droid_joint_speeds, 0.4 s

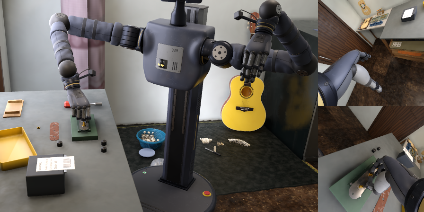R joints 112 61 -131 114 106 -31 -24, 471 -207 37, 0 -1 -100, 46 89 -1, 6, tips 18 32 106, 18 63 108, 6 43 74, -10 40 66, -21 40 59. L joints 22 92 26 117 97 -99 29, 374 410 346, 0 0 -100, -100 0 0, 96, tips 15 12 123, 21 -106 124, 4 -106 125, -13 -107 122, -28 -104 102. Torso joints 586. Camera 1607 669 740, -83 -39 -40, -45 89 6

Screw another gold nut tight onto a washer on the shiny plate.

[-0.43, -0.23, 0.56, -0.58, 0.94, -0.99, -1.97, 0.93, 0.000, 0.000, 0.000, 0.000, 0.000, 0.000, 0.000, 0.000, 0.000, 0.000, 0.000, 0.000, 0.000, 0.000, 0.000, -0.01, 0.05, 0.00, -0.02, 0.03, 0.03, -0.01, 0.00, 0.000, 0.000, 0.000, 0.000, 0.000, 0.000, 0.000, 0.000, 0.000, 0.000, 0.000, 0.000, 0.000, 0.000, 0.000, -0.009]
